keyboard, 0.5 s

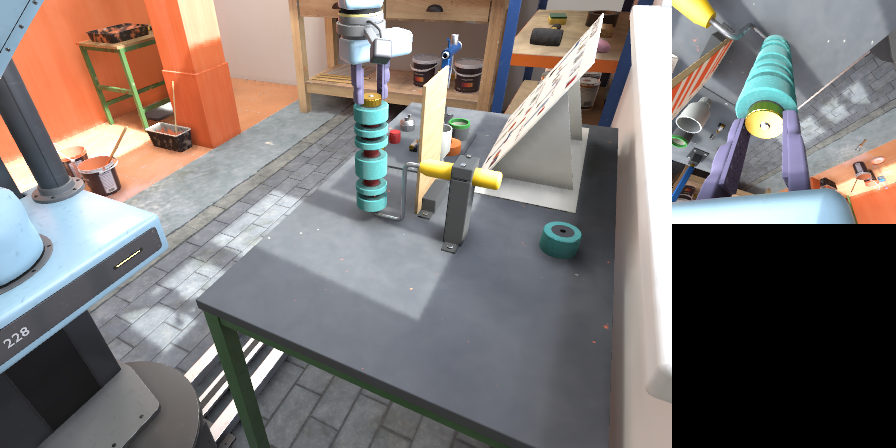R 29 217 651, 0 100 1, -90 0 -44, 31. Camera 452, -3 58 81, 100 5 0

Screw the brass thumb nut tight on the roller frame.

> d1 f1 w13 e50 x31
